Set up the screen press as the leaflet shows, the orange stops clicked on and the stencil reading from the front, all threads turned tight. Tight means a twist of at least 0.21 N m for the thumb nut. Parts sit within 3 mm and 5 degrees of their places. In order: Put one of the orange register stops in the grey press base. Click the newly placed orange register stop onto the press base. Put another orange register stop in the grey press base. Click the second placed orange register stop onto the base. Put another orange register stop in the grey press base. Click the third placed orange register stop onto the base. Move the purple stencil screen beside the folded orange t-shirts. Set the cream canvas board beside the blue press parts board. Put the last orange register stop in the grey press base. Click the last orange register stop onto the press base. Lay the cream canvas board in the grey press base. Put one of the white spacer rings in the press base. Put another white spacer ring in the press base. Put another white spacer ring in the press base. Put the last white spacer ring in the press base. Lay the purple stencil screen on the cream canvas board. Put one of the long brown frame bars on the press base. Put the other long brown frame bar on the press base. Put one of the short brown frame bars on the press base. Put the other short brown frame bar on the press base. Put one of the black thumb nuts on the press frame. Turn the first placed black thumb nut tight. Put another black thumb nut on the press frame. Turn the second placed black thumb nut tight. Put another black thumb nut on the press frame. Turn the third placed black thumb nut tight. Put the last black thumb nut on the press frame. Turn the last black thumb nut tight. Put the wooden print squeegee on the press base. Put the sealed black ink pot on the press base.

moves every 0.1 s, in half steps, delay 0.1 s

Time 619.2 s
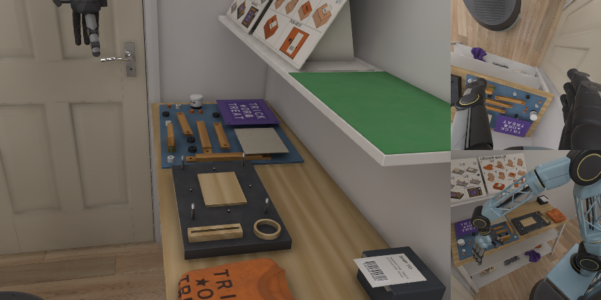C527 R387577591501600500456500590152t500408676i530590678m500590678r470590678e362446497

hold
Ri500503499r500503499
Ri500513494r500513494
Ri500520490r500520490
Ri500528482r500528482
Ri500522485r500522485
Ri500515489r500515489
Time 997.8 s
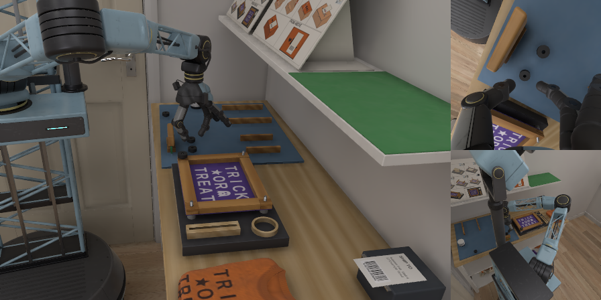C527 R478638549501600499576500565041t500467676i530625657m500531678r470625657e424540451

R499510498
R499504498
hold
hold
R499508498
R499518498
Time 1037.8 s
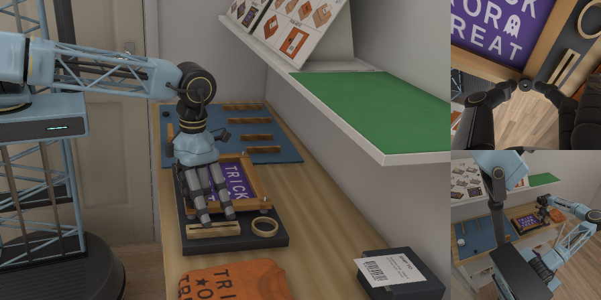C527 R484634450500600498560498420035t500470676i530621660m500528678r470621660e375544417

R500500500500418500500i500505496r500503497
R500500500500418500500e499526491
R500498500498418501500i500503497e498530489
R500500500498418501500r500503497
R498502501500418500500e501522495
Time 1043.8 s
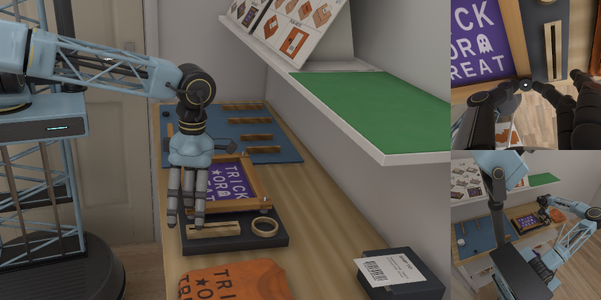C527 R483635450500600498490498401023t500475676i530594676m500522678r470594676e376539419

R502498499500548500500t500508497e501482509
R502498499499548498500
R502498499499548498500e501482509
R502498499500548500500t500509497m500487496
R502500499502542499500t500510497m500486495
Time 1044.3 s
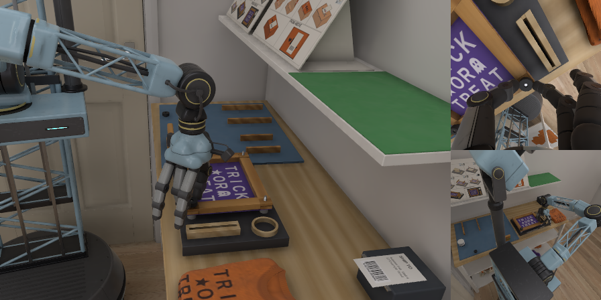C527 R484635450500600498448498415024t500475676i530594676m500523678r470594676e376533422

R500500500500524500500t500511496m500483494e499494503
R498500501500508500500
hold
Rt500510497
Rt500513495i500502499m500478491r500502500
Rt500521492m500467485
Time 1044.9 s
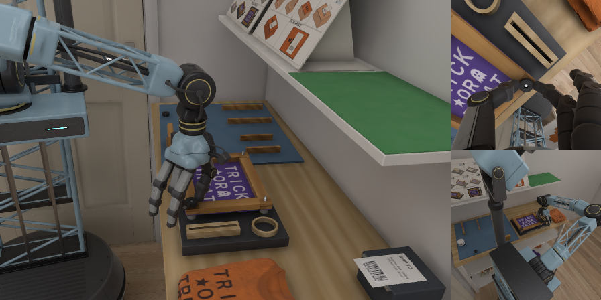C527 R484635450500600499435499424023t500476675i530594676m500523678r470595676e377532423

R498498501500502500500i500501500m500467484r500501500
R498498501500512500500t500522491m500466484r500499500
R497498502500522500500i500499501
R497498502500524500500t500521492r500499500
R498500501500526500500m500467485e503492505
R498498501500526500500
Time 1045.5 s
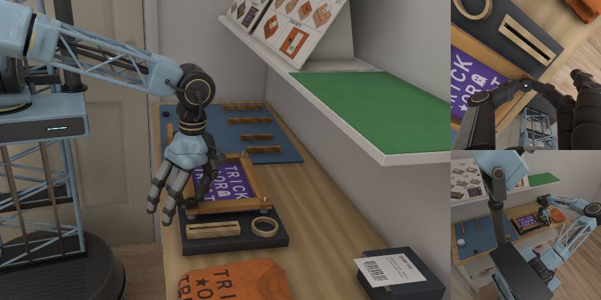C527 R484635450500600499426499433022t500477675i530595676m500522677r470595676e377530424

R498498501500526500500t500520492m500469486
R498500501500526500500
R500500500500522500500t500518493m500471487e506480515
R500500500501514502500
hold
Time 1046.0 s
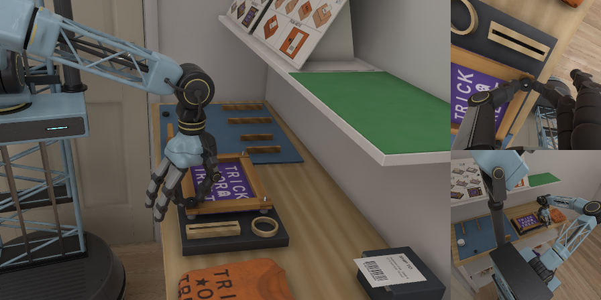C527 R484635450500600499413500451021t500477675i530595676m500522677r470595676e378526426

hold
Rt500512496m500481493e502488508
R500498500t500503499m500495499e505480513
Rt500499500m500501500e506478515
Re506480515
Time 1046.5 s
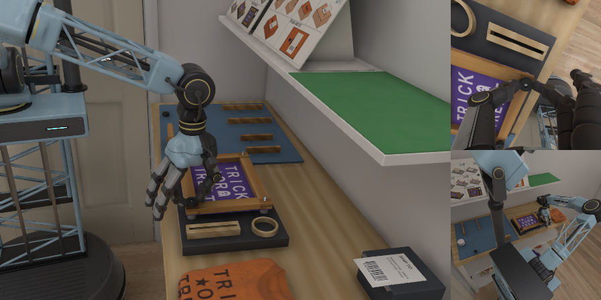C527 R484635450500600499412499453022t500477675i530595676m500522678r470595676e379523428

Rt500499500e506480518
R500498500t500499500m500500499
Rt500496500m500503500e503488510
Rt500494500i500512494m500505500r500512494
Rt500494500i500517491r500517491
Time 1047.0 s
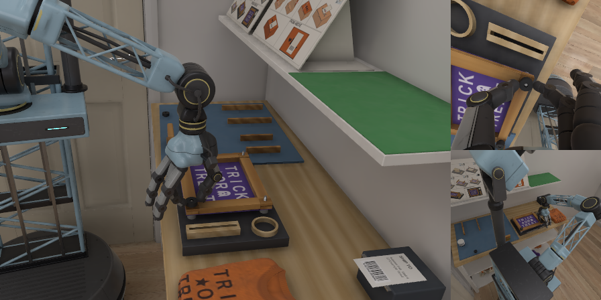C527 R484634450500600499412499453027t500474676i530595676m500525678r470595676e380519431

Rt500496500i500521487r500517490
Ri500516489r500516489
Ri500513490r500514490
R500500500i500509493
Rr500506495
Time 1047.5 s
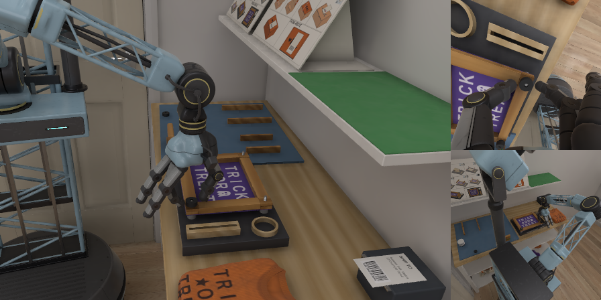C527 R484634450500600499412499453037t500469676i530619662m500529678r470618662e380519432

hold
R500500500i500501499
Rr500503497
hold
R500500500499480498500t500501500m500499500r500503497
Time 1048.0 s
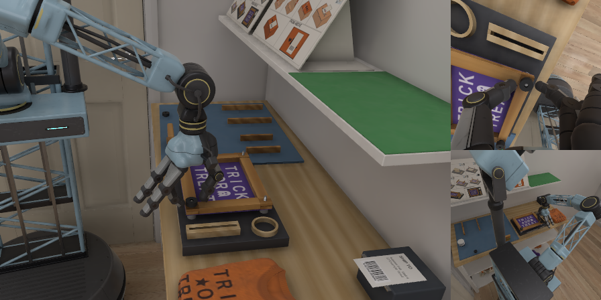C527 R484634450500600499412499453037t500469676i530624657m500529678r470621660e380519432

R500500500499446498500t500504499i500498502m500494498r500502498e492522482
R498498501500422500500t500501500i500500499m500499500r500503497
R499500498500414500500t500504499i500498501m500494499r500502498e491536473
R500500500500412500500t500499500i500501499m500502501r500505496e491538473
R500500500500412500500t500499501i500505496e492538475
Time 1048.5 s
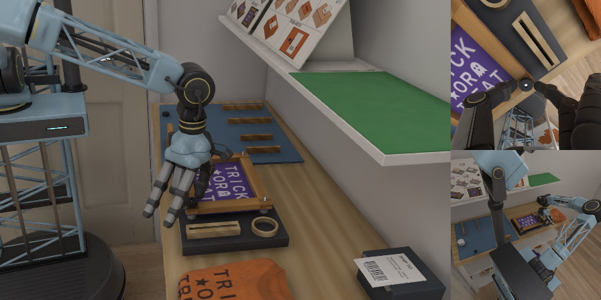C527 R484634450500600499453499412031t500471675i530620661m500525677r470620661e378524427

R500500500500424500500i500505496
R498502501500458500500i500503497
R500504500500488500500
Ri500501499
Ri500503497
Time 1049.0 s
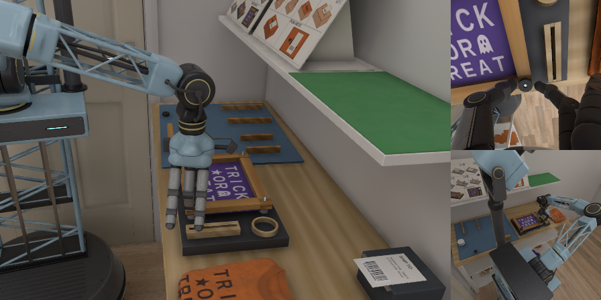C527 R484635450500600499495499400034t500469676i530622659m500527678r470623659e377530423

R500500500500500500500
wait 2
Rt500503499i500502498m500498500
Rt500506499m500496500
R501498502t500506500
Ri500503497m500496500e501506497
Rt500499500m500496500
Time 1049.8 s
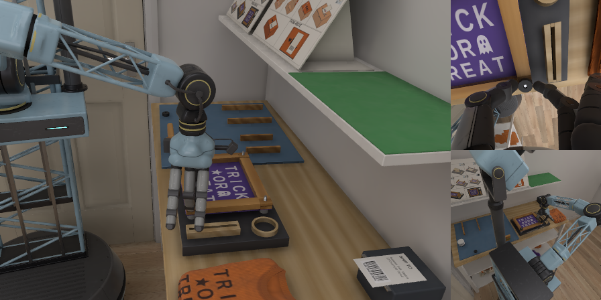C527 R484635450500600499495499400028t500473676i530621660m500525678r470623659e377530423

Rt500506498i500503497m500490497r500501499
Rt500516494i500499500m500476490r500498502
Rt500526489i500496503m500464482r500494505
R500500500500502500500i500494505m500464481r500491507
R500500500500510500500t500525489i500495504m500463482r500491507
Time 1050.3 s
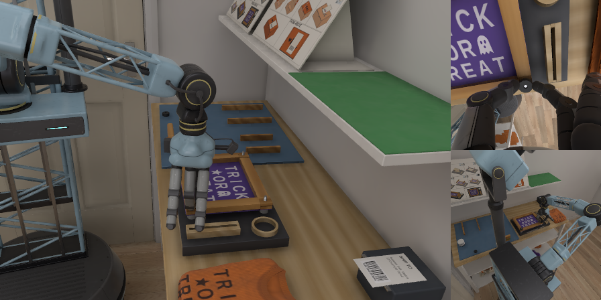C527 R484635450500600499495499400022t500476675i530616664m500522677r470620661e377531423

R500498500500518500500t500524490i500496503m500464483r500493505
R500498500500520500500i500496502
R500498500500516500500i500497502r500499501
R500498500500512500500
R500498500500510500500t500523490i500495503m500465483e500500500
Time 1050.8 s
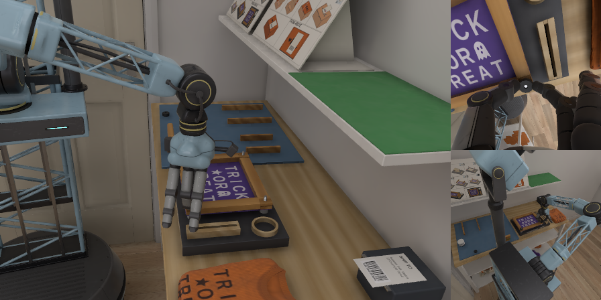C527 R484635450500600499481499402021t500477675i530608670m500522677r470607671e378529424

Rt500522491i500496502e499502498
hold
Ri500497502m500466484
Ri500495503
R500498500500506500500
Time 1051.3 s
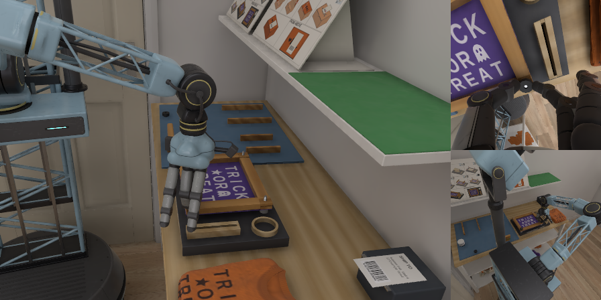C527 R484635450500600499478499403021t500477675i530604672m500522677r470608670e378529424

R500498500500518500500i500498501
R500498500500526500500t500521491
R500498500500528500500i500499500e501492506
R500498500500526500500
R500498500500522500500
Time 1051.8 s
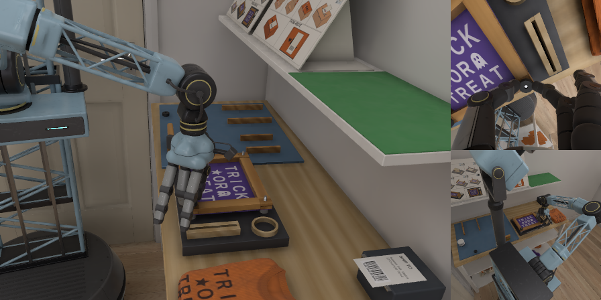C527 R484635450500600499461499408021t500477675i530600674m500522677r470608670e378527426

R500500500500516500500i500498501m500467484
hold
Ri500497501
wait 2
R500498500t500514495i500499500m500477491
R501498502t500503499i500501500m500494499
Rt500499500m500501500
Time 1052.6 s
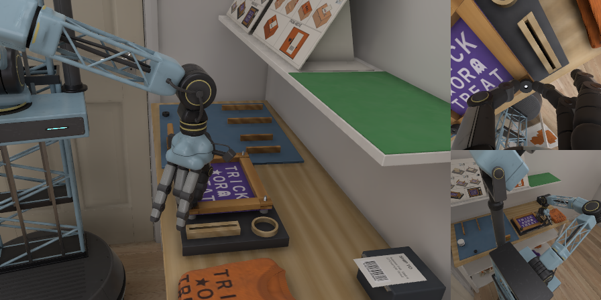C527 R484635450500600499453499412021t500477675i530596676m500522677r470608670e378526427

hold
R500498500t500499500m500500499
Rt500499500
Rt500496500m500502500
Rt500495500m500503500
Rt500496500
